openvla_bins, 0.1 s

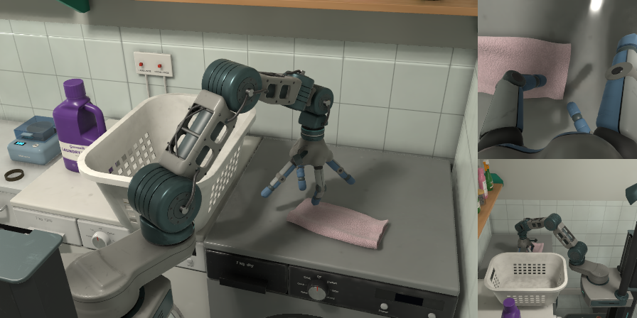R 188 88 1341, 0 91 42, -29 -40 87, 62, tips 0 -40 157, 124 0 138, 0 41 158, -124 0 138. Camera 811, -3 -86 -51

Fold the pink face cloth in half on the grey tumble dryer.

128 128 128 128 148 138 99 128 128 128 128 128 128 128 128 128 128 128 128
